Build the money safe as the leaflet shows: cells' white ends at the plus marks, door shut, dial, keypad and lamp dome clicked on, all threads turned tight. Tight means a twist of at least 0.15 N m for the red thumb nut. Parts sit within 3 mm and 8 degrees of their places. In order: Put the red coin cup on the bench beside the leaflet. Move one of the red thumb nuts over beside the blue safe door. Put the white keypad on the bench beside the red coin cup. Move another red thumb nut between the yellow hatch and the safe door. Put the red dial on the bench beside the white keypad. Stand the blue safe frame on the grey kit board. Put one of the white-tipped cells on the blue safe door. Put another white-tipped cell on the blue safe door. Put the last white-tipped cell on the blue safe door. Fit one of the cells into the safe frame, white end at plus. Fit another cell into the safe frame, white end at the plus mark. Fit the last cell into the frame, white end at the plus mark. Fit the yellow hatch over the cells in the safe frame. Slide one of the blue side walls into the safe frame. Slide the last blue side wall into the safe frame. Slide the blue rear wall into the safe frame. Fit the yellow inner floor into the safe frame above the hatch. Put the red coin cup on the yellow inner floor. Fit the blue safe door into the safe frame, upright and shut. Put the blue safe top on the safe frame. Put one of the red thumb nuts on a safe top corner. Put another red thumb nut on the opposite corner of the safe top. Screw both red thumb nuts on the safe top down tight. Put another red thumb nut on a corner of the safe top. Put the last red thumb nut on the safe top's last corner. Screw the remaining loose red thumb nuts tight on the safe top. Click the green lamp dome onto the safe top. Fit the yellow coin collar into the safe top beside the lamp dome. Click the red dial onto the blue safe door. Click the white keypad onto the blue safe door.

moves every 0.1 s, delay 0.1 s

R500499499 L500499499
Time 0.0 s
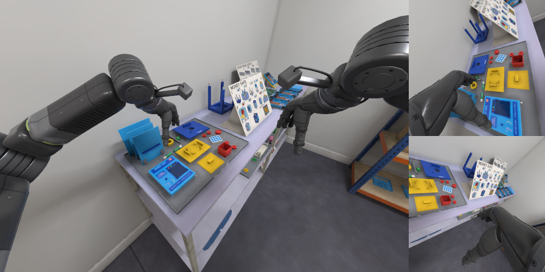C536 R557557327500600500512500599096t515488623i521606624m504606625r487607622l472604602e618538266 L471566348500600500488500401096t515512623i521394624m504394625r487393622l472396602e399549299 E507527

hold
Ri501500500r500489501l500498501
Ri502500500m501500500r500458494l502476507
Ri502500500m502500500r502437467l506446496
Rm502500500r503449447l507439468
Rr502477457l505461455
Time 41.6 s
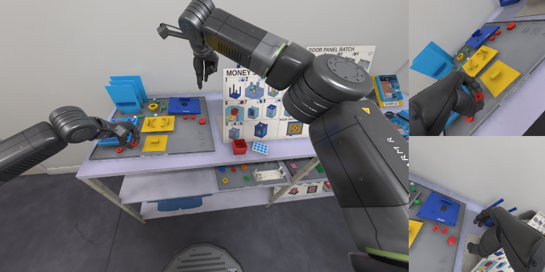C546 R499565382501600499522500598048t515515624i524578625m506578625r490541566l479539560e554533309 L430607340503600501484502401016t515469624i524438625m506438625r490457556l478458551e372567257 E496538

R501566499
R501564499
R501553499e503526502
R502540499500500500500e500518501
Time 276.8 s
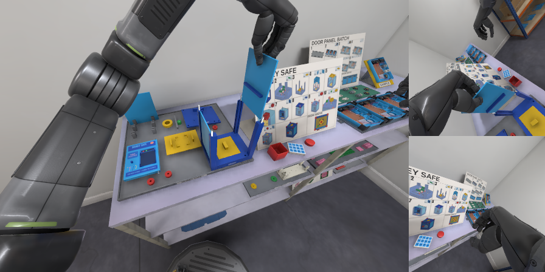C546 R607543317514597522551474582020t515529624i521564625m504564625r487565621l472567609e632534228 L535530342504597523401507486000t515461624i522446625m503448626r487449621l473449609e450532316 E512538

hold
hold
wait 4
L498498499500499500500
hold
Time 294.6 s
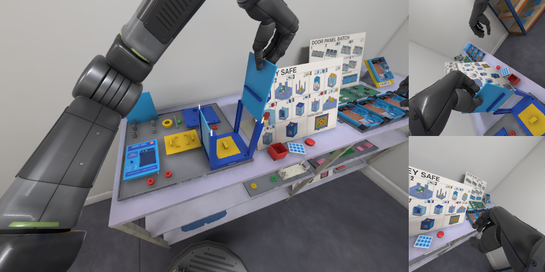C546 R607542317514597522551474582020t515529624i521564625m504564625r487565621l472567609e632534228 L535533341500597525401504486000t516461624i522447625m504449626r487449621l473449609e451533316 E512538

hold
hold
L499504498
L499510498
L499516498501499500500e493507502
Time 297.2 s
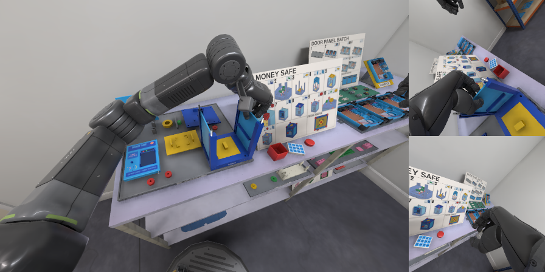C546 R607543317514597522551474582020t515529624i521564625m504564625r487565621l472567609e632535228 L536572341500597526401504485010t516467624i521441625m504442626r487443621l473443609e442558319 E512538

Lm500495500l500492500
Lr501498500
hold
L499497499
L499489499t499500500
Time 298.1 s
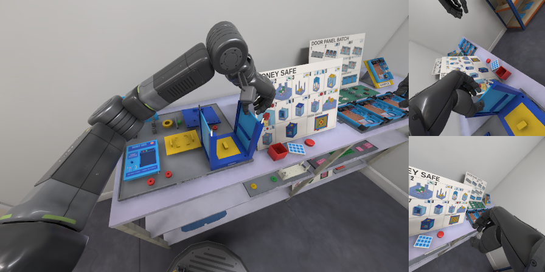C546 R607543317514597522551474582020t515529624i521564625m504564625r487565621l472567609e632535228 L536566341500596526401504485020t515471624i522436625m504435626r488435621l473433609e443554319 E512538

L498469499
L499479499
L499488500
L499495500
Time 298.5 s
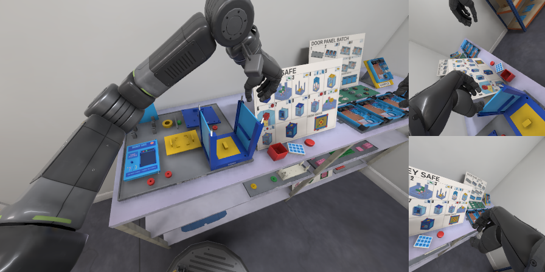C546 R607543317514597522551474582020t515529624i521564625m504564625r487565621l472567609e632535228 L536554341500597526401504485020t515471624i522436625m504435626r488435621l473433609e446548319 E512538

hold
hold
L475502509499490499500e478501500
L451504519498480497500l500499500
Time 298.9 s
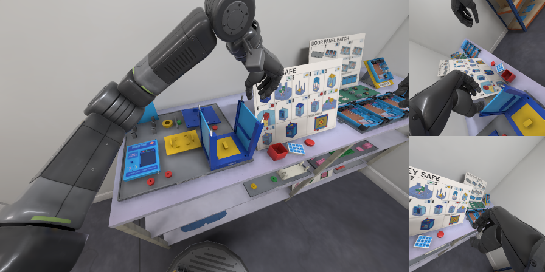C546 R607543317514597522551474582020t515529624i521564625m504564625r487565621l472567609e632535228 L536553341500597526401504485020t515471624i522436625m504435626r488435621l473433609e446547319 E512538

L434505527497473496500
L434505526497473496500
L436506525497473496500
L436506525497473497500t500501500i499499500r500499500
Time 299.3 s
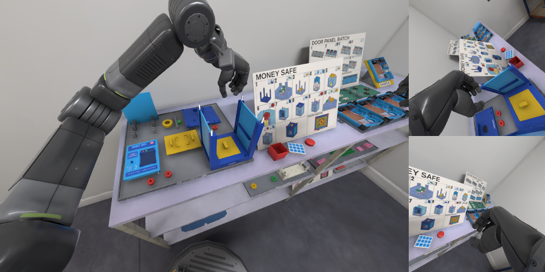C546 R607542317514597522551474582020t515529624i521564625m504564625r487565621l472567609e632534228 L515555350497597523410508456020t515471624i522436625m504435626r488435621l473433609e429549317 E512538

L436506526497473497500
L435505526497473497500e461503485
L435507526497473496500
L435506526497473496500
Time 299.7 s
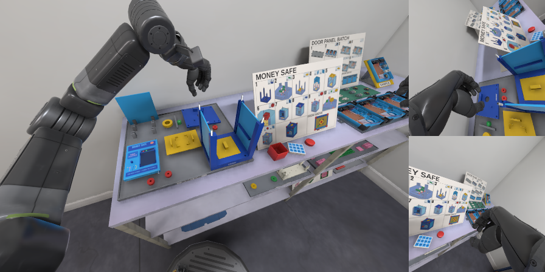C546 R608543317514597522551474582020t515529624i521564625m504564625r487565621l472567609e632535228 L490558360495598517433509426022t515472624i521435625m504435626r488434621l473433609e413553313 E512538

L435506526497473497500
L435505526497473497500
L436506526497473497500
L436506526497473497500e482499488
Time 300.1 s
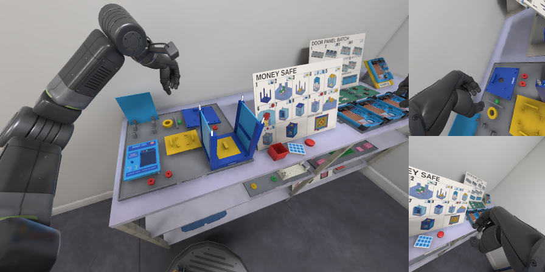C546 R608543317514597522551474582020t515529624i521564625m504564625r487565621l472567609e633535228 L466561370495599510464508407022t515472624i521435625m504435626r488434621l473433609e401554307 E512538

L435506526497473497500
L436505525498474497500
L437505525498474497500
L439507524498475497500
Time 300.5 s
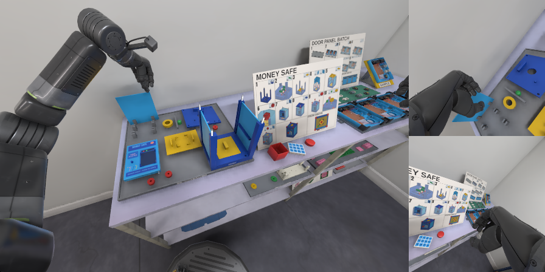C546 R608543317514597522551474582020t515529624i521564625m504564625r487565621l472567609e633535228 L441563380497600505500505400022t515472624i521435625m504435626r488434621l473433609e395554303 E512538

L454509518498480498500
L471511511499487499500
L488510504
L496507501
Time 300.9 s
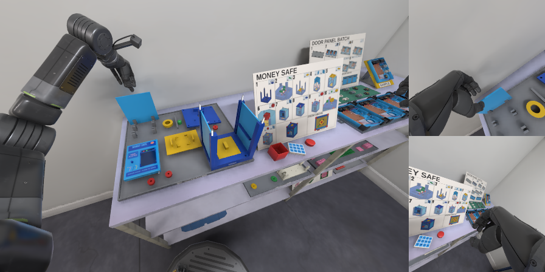C546 R608542317514597522551474582020t515529624i521564625m504564625r487565621l472567609e633535228 L422567388500600501527501404022t515472624i521435625m504435626r488434621l473433609e395554302 E512538

hold
hold
hold
hold
hold
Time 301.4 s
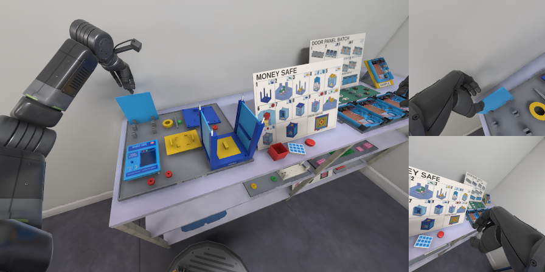C546 R608543317514597522551474582020t515529624i521564625m504564625r487565621l472567609e633535228 L421569389499600501528501404022t515472624i521435625m504435626r488434621l473433609e394555302 E512538

L501498499
L502498499
hold
hold
hold
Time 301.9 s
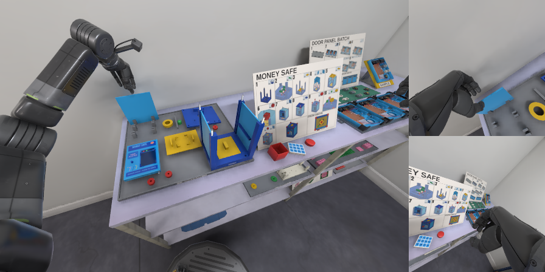C546 R608543317514597522551474582020t515529624i521564625m504564625r487565621l472567609e633535228 L421569389499600501528501404022t515472624i521435625m504435626r488434621l473433609e394555302 E512538

L501511498501499499500e495503496
L501523498
L500528498501500500500
L500522498
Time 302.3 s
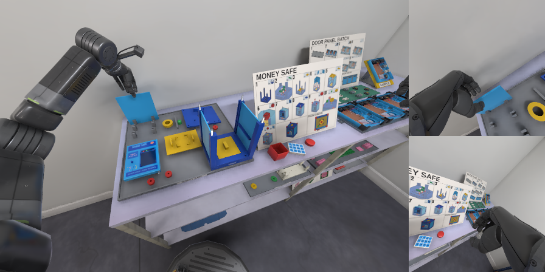C546 R608543317514597522551474582020t515529624i521564625m504564625r487565621l472567609e633535228 L422575388500600502529502404022t515472624i521435625m504435626r488434621l473433609e393557301 E512538

L500512498
L500504499
hold
Lt500497500i500503500m500504500r500502500l500502500
Lt500495500i500505500m500506500r500504500l500504500
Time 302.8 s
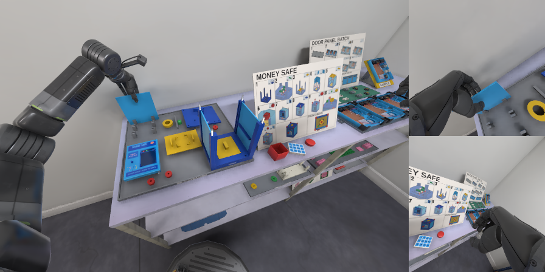C546 R608542317514597522551474582020t515529624i521564625m504564625r487565621l472567609e633535228 L422580388500600503529502404022t515472624i521435625m504435626r488434621l473433609e391559299 E512538

Lt500495500m500506500l500505500
Lt500495500i500505500m500506499r500504500l500504500
Lt500495500i500505500m500506499r500504500l500504500
Lt500496500i500505500m500506500r500504500l500504500
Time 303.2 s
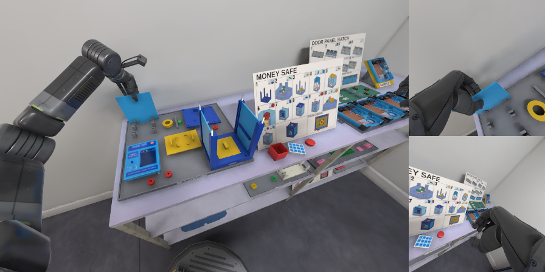C546 R608542317514597522551474582020t515529624i521564625m504564625r487565621l472567609e633535228 L422580388500600502529502404011t515467624i521440625m504442626r488438621l473437609e391559299 E512538

Lt500495500i500506500m500505500r500504500l500504500
Lt500495500i500506500m500501500r500504500l500504500
Lt500497499i500502499m501502499r500506500l500506500
Lt501491497i500503498m501504498r500509500l500507500
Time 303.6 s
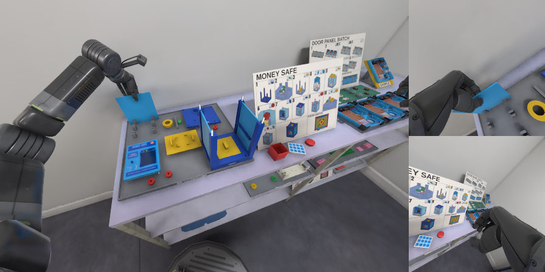C546 R608542317514597522551474582020t515529624i521564625m504564625r487565621l472567609e633535228 L422580388500600502529502404002t515463625i521446626m503447626r488443621l473442609e391559299 E512538

Lt502485494i500506497m501506498r500507500
Lt502483493i500507497m500506497r500502499
Lt502482493i500508497m500506497r501504498
Li499507497
L500498499r501503499
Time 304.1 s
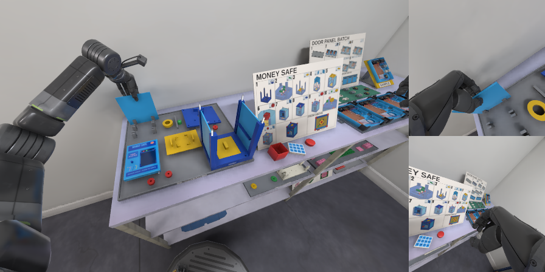C546 R608542317514597522551474582020t515529624i521564625m504564625r487565621l472567609e633535228 L422580388500600502528502404000t515462624i521448625m504448625r488448622l473448609e391559299 E512538

L500495499
L500491499i500506498
L500480499
L500470498
L500465498
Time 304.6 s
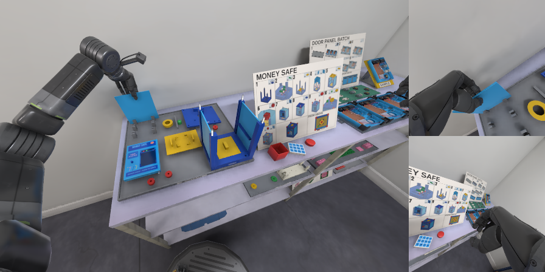C546 R608542317514597522551474582020t515529624i521564625m504564625r487565621l472567609e633535228 L422577388500600502528502404000t515462624i521448625m504448625r488448622l473448609e392558300 E512538

L501469499
L500479499500499500500
L500488499i499509496
hold
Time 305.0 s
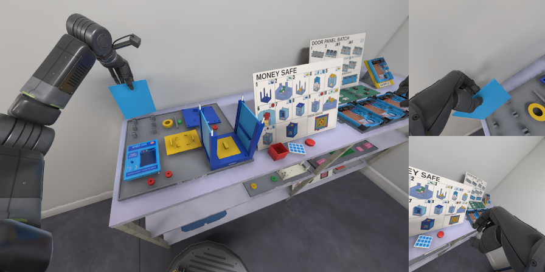C546 R608542317514597522551474582020t515529624i521564625m504564625r487565621l472567609e633535228 L422566388500600502529502404000t516461624i521446625m504448625r488450621l473449609e394554302 E512538

hold
hold
L522484499501503498500
L544470498501505496500e521485515
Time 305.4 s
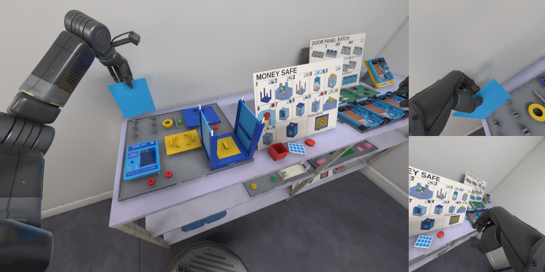C546 R608542317514597522551474582020t515529624i521564625m504564625r487565621l472567609e633535228 L422565388500600502529502404000t516461624i521446625m504448625r488450621l473449609e395553302 E512538

L558461497501507495500
L559461495500507496500
L559462493500506496500
L558463491501506496500
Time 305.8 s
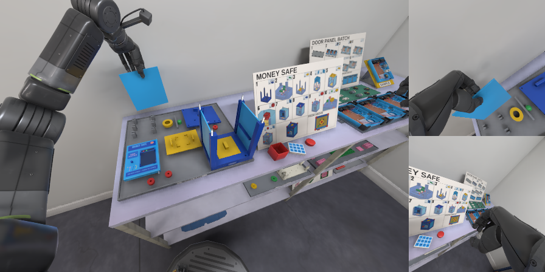C546 R608542317514597522551474582020t515529624i521564625m504564625r487565621l472567609e633534228 L441552387506600503522502402000t516461624i521446625m504448625r488450621l473449609e404547308 E512538

L559464488501506497500t500484494
L559465486501506497500e537476511
L559466482500506498500e536475507
L558468479500505499500
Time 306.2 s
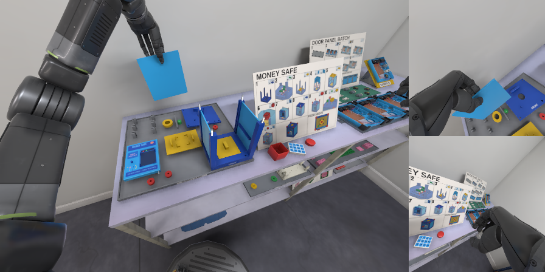C546 R608542317514597522551474582020t515529624i521564625m504564625r487565621l472567609e633534228 L464539383510599503514502401000t516461624i521446625m504448625r488450621l473449609e418539313 E512538

L556470475500504500500
L555473472501503501500
L556475467501502502500e537476498
L556479462502500503500e532469492
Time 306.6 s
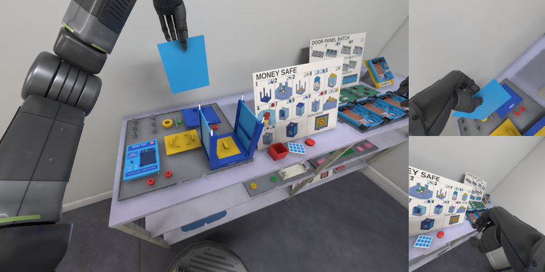C546 R608542317514597522551474582020t515529624i521564625m504564625r487565621l472567609e632534228 L487527374511599503508502400000t516461624i521446625m504448625r488450621l473449609e433530315 E512538

L555485457503498504500e526461486
L550493455504496505500e524460483
L537501463503495505500e518469484
L524506474502496503500e514479489
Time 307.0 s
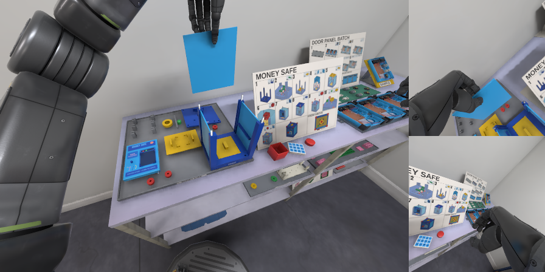C546 R607542317514597522551474582020t515529624i521564625m504564625r487565621l472567609e632534228 L510522357504600508511507401000t516461624i521446625m504448625r488450621l473449609e445513309 E512538

L510506488e506489494
L502504496500499500500e503494497
Le500497498
hold
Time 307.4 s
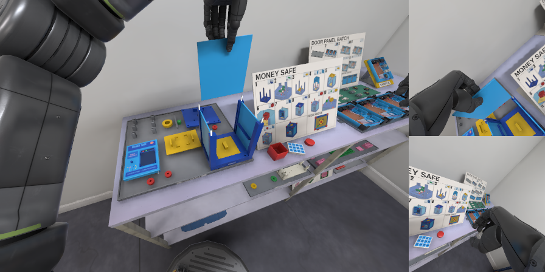C546 R607543317514597522551474582020t515529624i521564625m504564625r487565621l472567609e632534228 L515524353501600509514509401000t516461624i521446625m504448625r488450621l473449609e446510307 E512538

hold
hold
Lt499484494r500502499
hold
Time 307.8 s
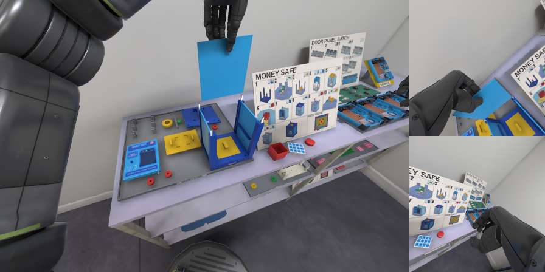C546 R607542317514597522551474582020t515529624i521564625m504564625r487565621l472567609e632534228 L515524353501600509514509401000t516461624i521446625m504448625r488450621l473449609e446510307 E512538

hold
hold
hold
L497499499
hold
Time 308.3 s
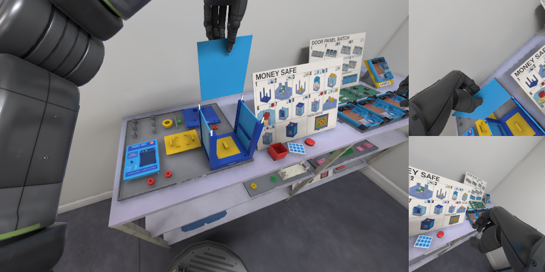C546 R607542317514597522551474582020t515529624i521564625m504564625r487565621l472567609e632534228 L515524353502600509514509401000t515461624i521446625m504448625r488450621l473449609e446510307 E512538

hold
hold
L500504500499500502500
L500509501498500503500e504499499
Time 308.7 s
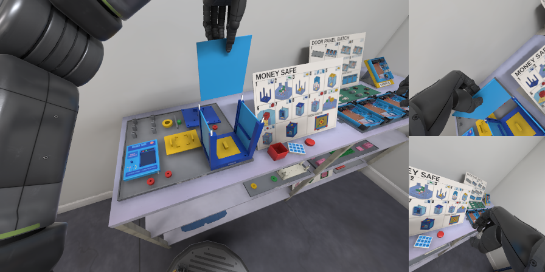C546 R607542317514597522551474582020t515529624i521564625m504564625r487565621l472567609e632534228 L514524353502600509514509401000t515461624i521446625m504448625r488450621l473449609e446510307 E512538

L500512501e501498499
L499511500e497498499
L499510499
L498509499
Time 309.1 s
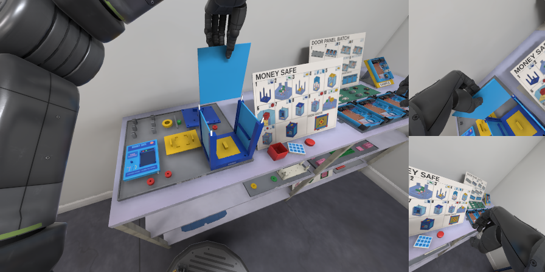C546 R607543317514597522551474582020t515529624i521564625m504564625r487565621l472567609e632534228 L515529353499600507514507401000t515461624i521446625m504448625r488450621l473449609e446510307 E512538

L499505499
L499502499
L499500499
hold
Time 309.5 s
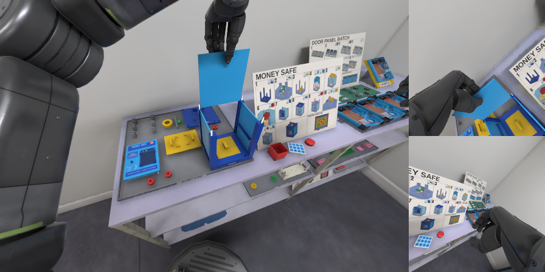C546 R607542317514597522551474582020t515529624i521564625m504564625r487565621l472567609e632534228 L515532353499600507514507401000t515461624i521446625m504448625r488450621l473449609e445511308 E512538

hold
hold
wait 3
Li499508497r500503498
hold
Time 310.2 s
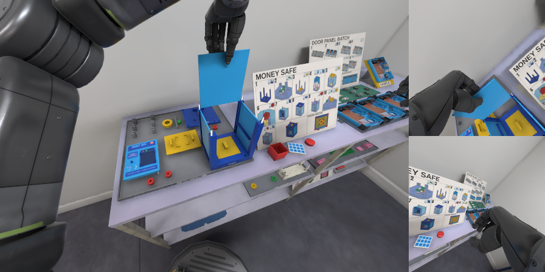C546 R607542317514597522551474582020t515529624i521564625m504564625r487565621l472567609e632534228 L515532353499600507514507401000t515461624i521446625m504448625r488450621l473449609e445511308 E512538

L499499499
L499500499
hold
L499500499
